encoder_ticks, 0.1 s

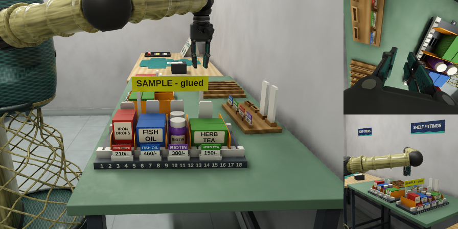R joints 105 62 82 102 -82 -93 -32, 729 -381 200, 0 1 -100, -95 30 0, 29. Torso joints 608. Base. Camera 222 -1395 384, 34 88 -33, 93 -36 -1
3238,2752,2978,3212,1116,992,1682,29,608,0,0,2048

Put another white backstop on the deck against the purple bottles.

3233,2742,2982,3126,1102,983,1598,31,607,0,0,2048
